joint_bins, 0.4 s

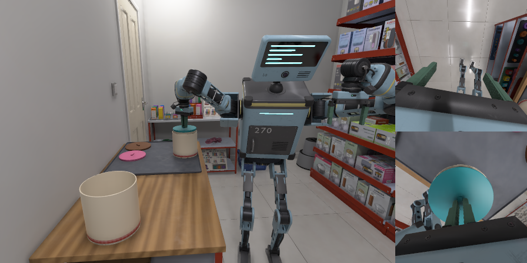R joints 149 24 68 137 65 73 42, 26 -527 196, -1 -1 -100, -43 -90 1, 11. L joints 132 46 -69 111 113 -115 72, 414 219 323, 0 0 -100, 0 -100 0, 110. Torso joints 401. Base. Camera 1338 -254 516, -96 -14 -26, -14 99 -1

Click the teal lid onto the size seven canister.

129 129 133 129 132 124 127 0 128 128 128 128 128 128 128 255 128 128 128 128
